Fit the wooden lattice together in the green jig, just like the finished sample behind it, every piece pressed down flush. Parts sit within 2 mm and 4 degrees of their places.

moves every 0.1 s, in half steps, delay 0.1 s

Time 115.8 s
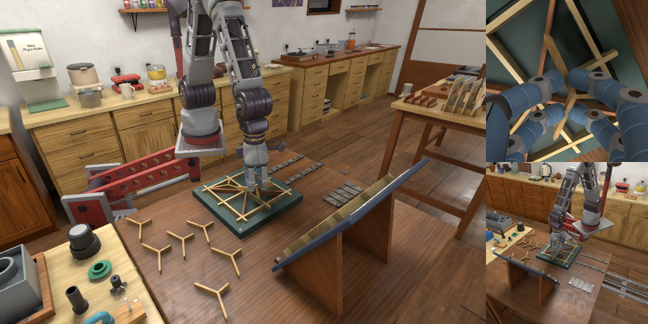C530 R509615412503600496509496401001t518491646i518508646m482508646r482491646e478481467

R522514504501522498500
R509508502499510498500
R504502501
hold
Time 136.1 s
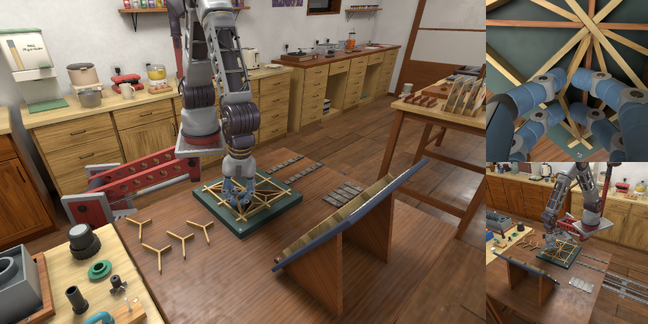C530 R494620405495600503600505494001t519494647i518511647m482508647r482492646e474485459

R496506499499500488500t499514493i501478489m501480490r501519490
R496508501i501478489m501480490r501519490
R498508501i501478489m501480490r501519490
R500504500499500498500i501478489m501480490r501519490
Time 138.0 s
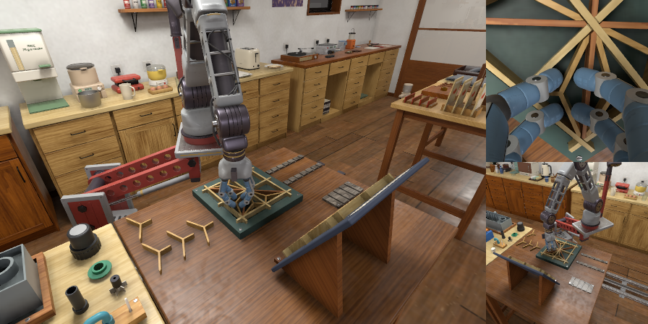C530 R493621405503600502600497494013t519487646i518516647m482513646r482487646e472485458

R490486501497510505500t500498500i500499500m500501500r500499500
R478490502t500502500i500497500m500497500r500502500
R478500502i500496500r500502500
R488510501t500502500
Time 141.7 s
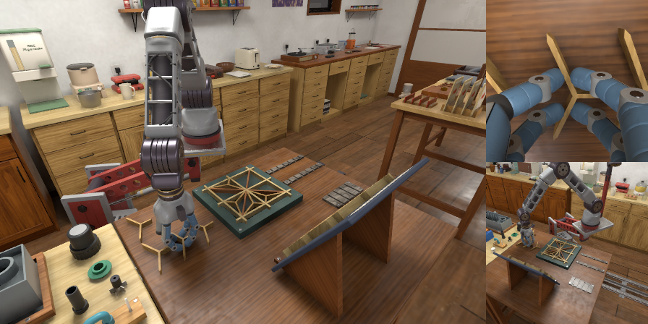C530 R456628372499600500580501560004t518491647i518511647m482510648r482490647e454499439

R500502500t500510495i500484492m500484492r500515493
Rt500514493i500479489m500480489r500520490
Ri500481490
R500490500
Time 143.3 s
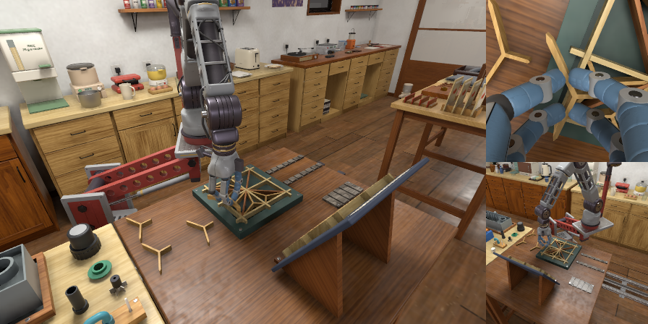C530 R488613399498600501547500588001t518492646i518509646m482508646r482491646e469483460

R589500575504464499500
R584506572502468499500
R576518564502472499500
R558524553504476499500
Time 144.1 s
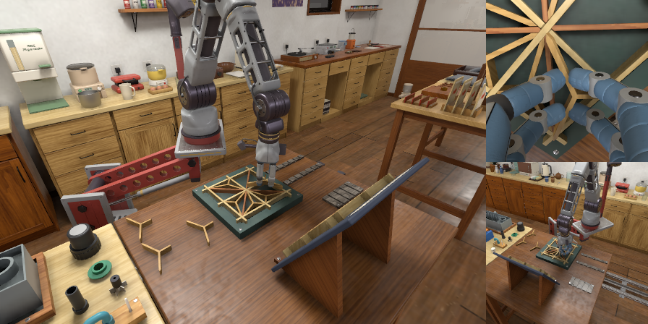C530 R516618423496600503511497599001t518492646i518509646m482508646r482491646e484482469

R500500500499500498500
hold
hold
hold
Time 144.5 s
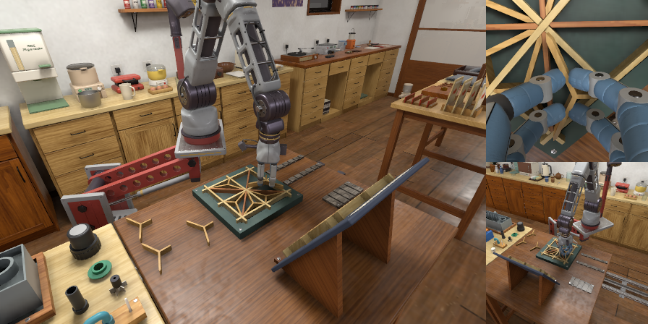C530 R516618423497600503510497599001t518492646i518509646m482508646r482491646e484482469

R500502500502500501500
R500506500
R501508498504500501500
R503506497506500498500
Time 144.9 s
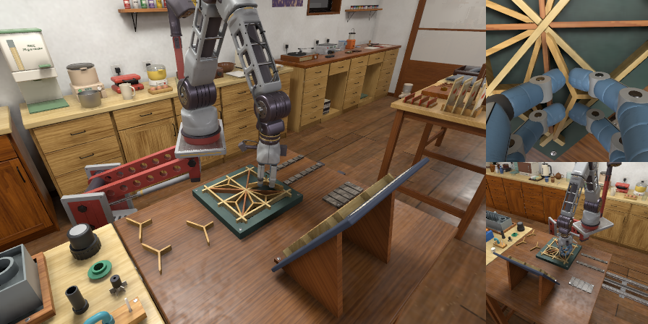C530 R516619423496600504510496599001t518492646i518509646m482508646r482491646e484482468

R505504496505500496500
R501502498502500493500
R498502499498500494500
R498502499497500497500m500482491
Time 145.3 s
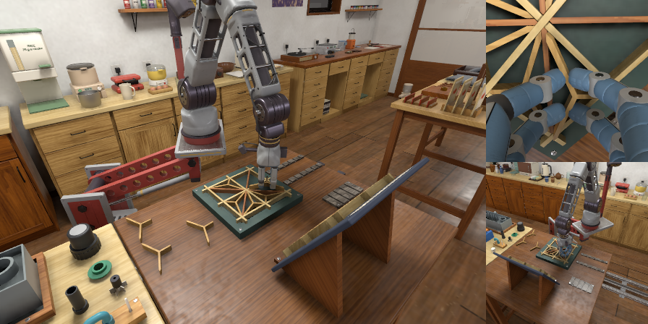C530 R516620423499600507510493599001t518492646i518509646m482508646r482491646e484484466

R498502501494498500500
R499504502488500501500
R500506506488500501500
R501510504
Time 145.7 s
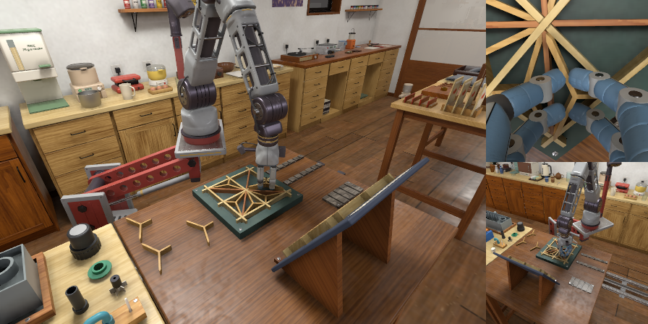C530 R516620423500600501510499599001t518492646i518509646m482508646r482491646e484483468

R501508502
R500506500
hold
hold
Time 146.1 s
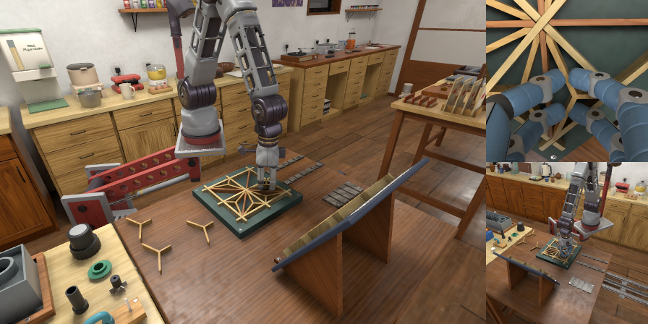C530 R516622423499600500510500600001t518492646i518509646m482508646r482491646e485483468

hold
R500502500t500509496i500488495m500488495r500513495
Rt500502499i500497499m500497499r500503499
R500502500t500499500i500501500m500501500r500499500
R500502500
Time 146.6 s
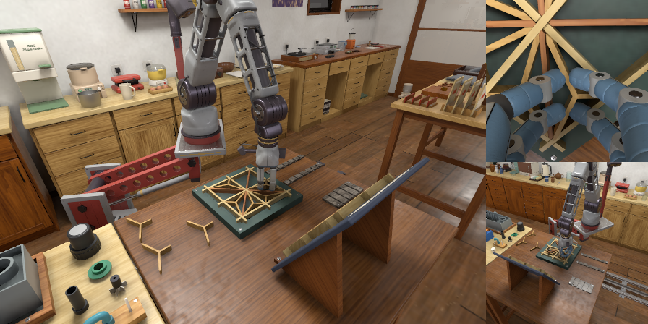C530 R516622423500600500510500600002t518491646i518510647m482509647r482491646e485483468

Rt500499500r500499500
R500500500i500500499m500500499r500498500
R500496500t500496499i500503499m500503499r500495500
R500490500t500492500i500507500m500508500r500491501
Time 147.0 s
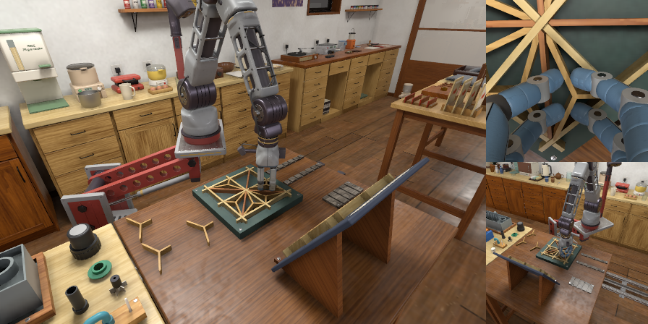C530 R516622423500600500510500600005t518490647i518511646m482510646r482490646e485483468

R499484496r500491500
R499482490t500496500m500505500r500495500
R499488482500502500500i500501500m500501500r500499500
R498496476r500501500
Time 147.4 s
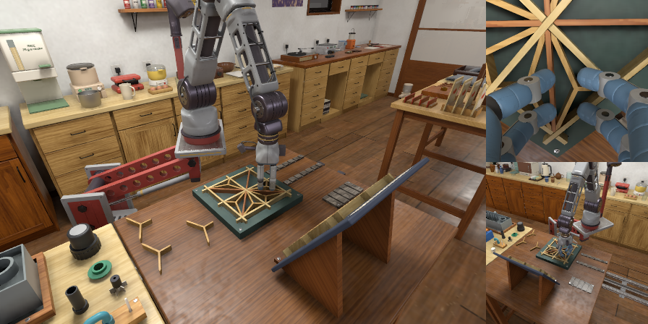C530 R516619422500600500510500600019t518482646i518517647m482517646r482481646e484482469

R497506482
R500512494
R502512499
R500510500
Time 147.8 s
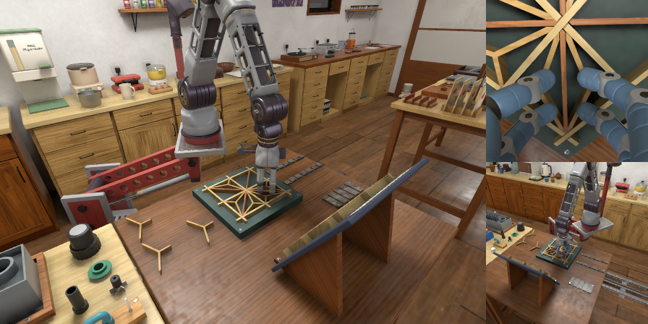C530 R516620419500600500511500599019t518482646i518517646m482517646r482482646e484483467

hold
hold
R500496500t500499501i500502501m500502501r500499501
R498488499
R484476488500504500500i500502500
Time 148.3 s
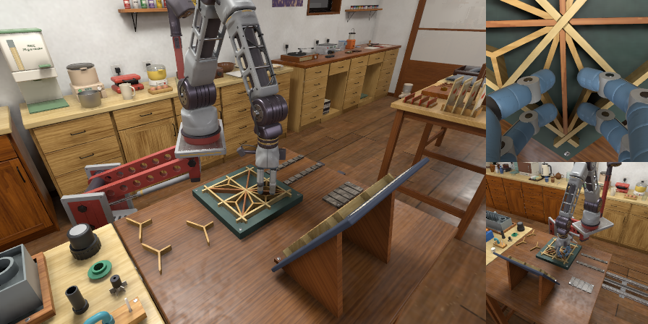C530 R516620419500600500511500599019t518482646i518518647m482517646r482482646e484483467

R468470474500510500500m500501500
R442478454500518500500
R420492437500524500500
R406500428500528500500
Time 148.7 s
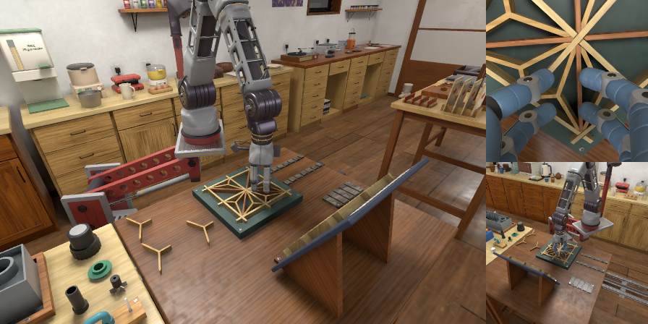C530 R509615414500600500518500598022t518481647i518519647m482519647r482481647e479481467

R405500426498528501500
R405500426498528501500
R407502426500530500500
R407500426501530502500
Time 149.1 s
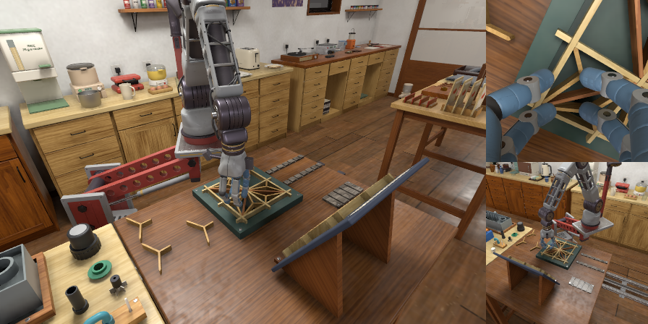C530 R490615398500600499537500593022t518481647i518519647m482519647r482481647e469484459

R407500426499528502500
R405500426498528501500
R406502428500528500500
R405500426501528502500
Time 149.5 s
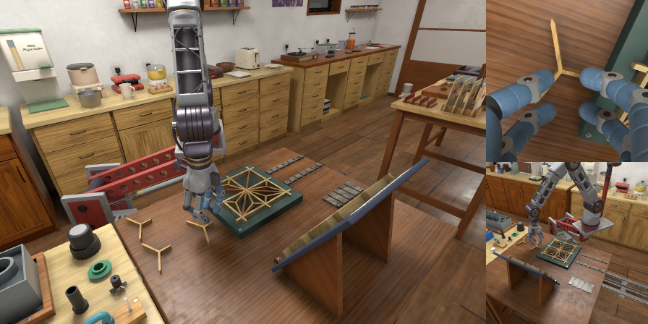C530 R470615383500600500556500583022t518481647i518519647m482519647r482481647e460488451

R408504428499528502500
R416518434498526501500
R429532445500522500500
R450536460500516500500
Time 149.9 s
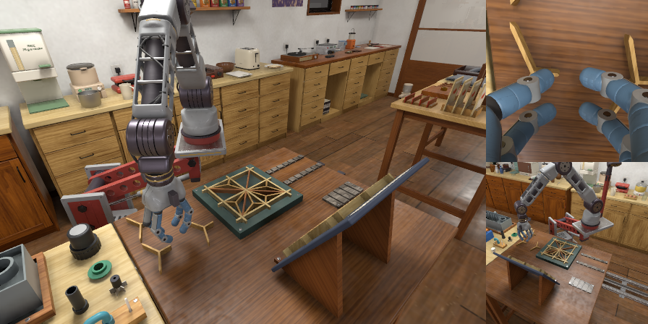C530 R451617368500600500571500570022t518481647i518519647m482519647r482481647e451496442

R468530474499510502500
R484518488
hold
hold
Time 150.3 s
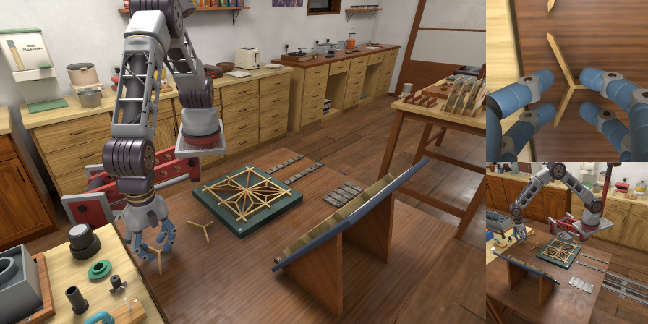C530 R443623362499600500577500564022t518481647i518519647m482519647r482481647e447502435

hold
R502516499t500504500i500497500m500496500r500505500
R502528501t500506500i500495500m500494500r500506500
R501526502t500506500i500495500r500506500
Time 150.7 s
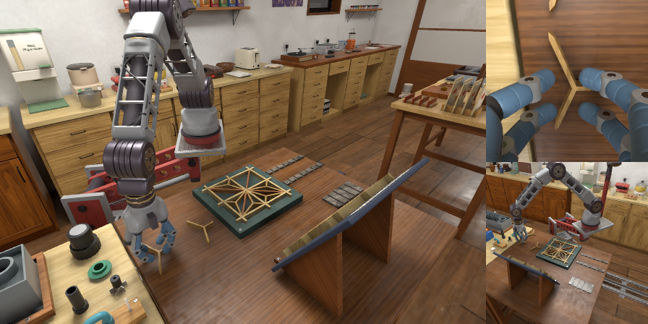C530 R443625362499600500577501564019t518483647i518518647m482517647r482483647e447502435

R500512500t500506500i500495500m500494500r500506500
R500506500t500506500i500495500m500494500r500506500
R500504500t500506500i500495500m500494500r500506500
Rt500506499i500495500m500494499r500507499
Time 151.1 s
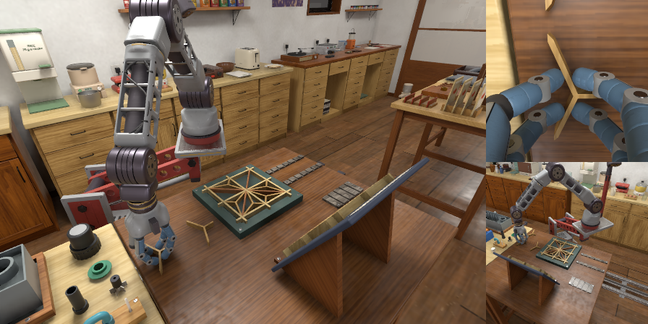C530 R443628362499600500577501564005t518491647i518512647m482511647r482490647e447504434

Rt500503499i500496499m500495498r500505498
Rt500507496i500489495m500487494r500512494
Rt500512494i500482491m500480490r500519490
R500498500t500514493i500480490m500478489r500521489
R500482500m500479489
R502462501499502498500
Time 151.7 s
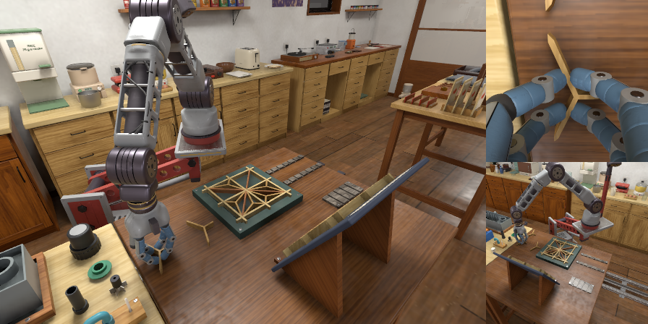C530 R443627362499600500577501564001t518494647i518510646m482509647r482492647e447504434

R509438510499514498500
R517430524500530500500m500480490
R533446545500554500500
R546476560499576498500
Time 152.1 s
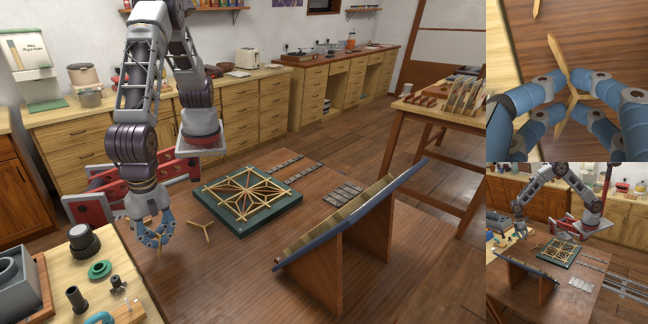C530 R445615365500600499585501552000t518494647i518510646m482509647r482492647e448497440

R553494571499586498500
R553498571499588498500
R554498570499590498500
R553498571499590496500
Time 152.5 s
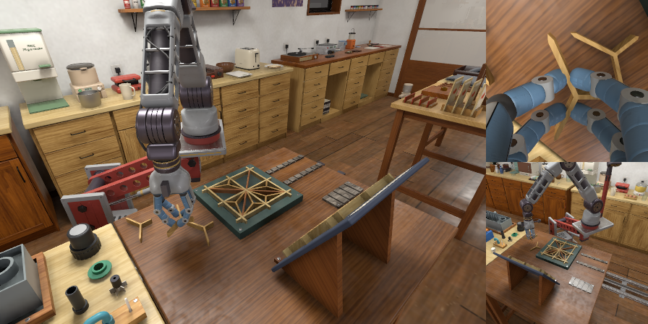C530 R456613380500600498600499493000t518494647i518510646m482509647r482492647e453489449

R553500573501588496500
R553500571501588496500
R553500571501590496500
R551500571501590496500
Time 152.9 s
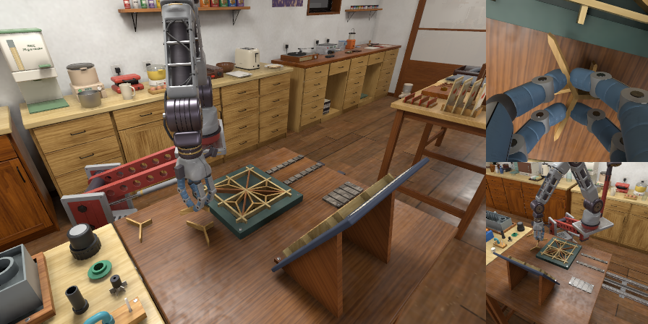C530 R467614395502600497576497435000t518494647i518510646m482509647r482492647e458482458

R553500571503588495500
R553502571503586495500
R547514566501580496500
R540524555501570496500
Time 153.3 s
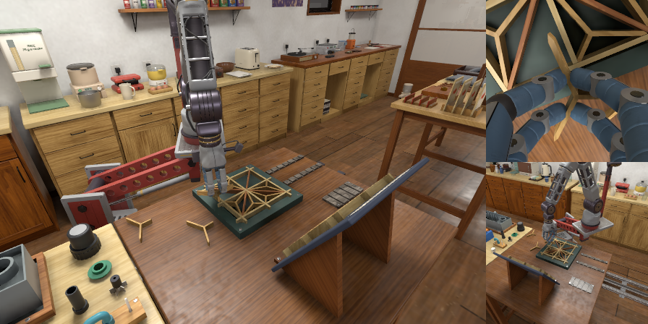C530 R478614409503600496523496403000t518494647i518510646m482509647r482492647e462478467

R529522538501550496500
R517514522501530498500
R507508511502514499500
hold
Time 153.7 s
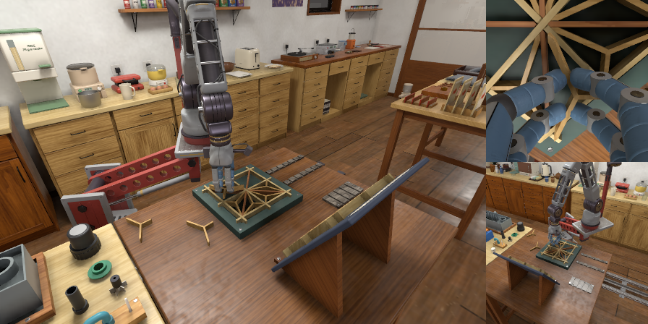C530 R484618416504600496491496401000t518494647i518510646m482509647r482492647e465477469

R501502502
hold
R500500500
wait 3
R500500500502500499500
R502502501504500499500
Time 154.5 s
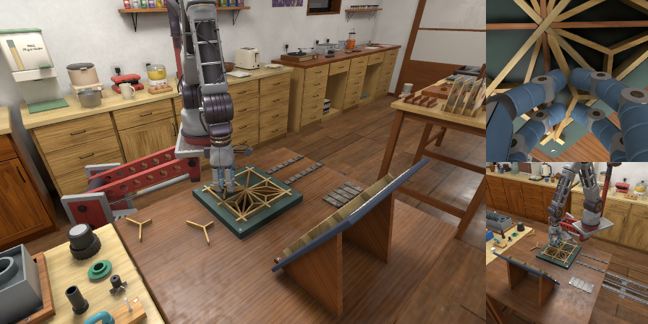C530 R484618417504600496490496401000t518494647i518510646m482509647r482492647e466477469

R501504502504498499500
R501506502
R499506502498500499500
R495504504494502502500
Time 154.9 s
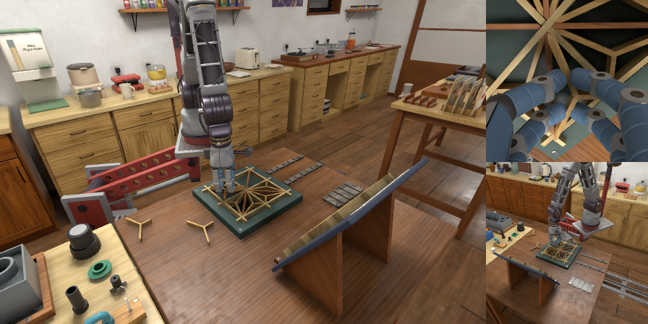C530 R484619417504600498491499400000t518494647i518510646m482509647r482492647e466478468

R495502504495502504500
R499504502498502507500
R502504501500500508500
R502502501501498504500
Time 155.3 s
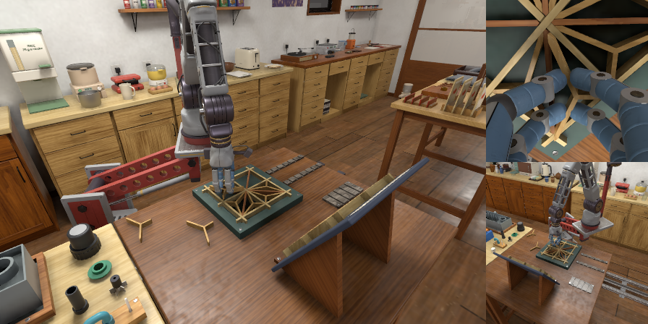C530 R483620418502600495489495401000t518494647i518510646m482509647r482492647e466478468

R502502499506498500500
R499502496512500499500
R500506494512500499500
R499508496
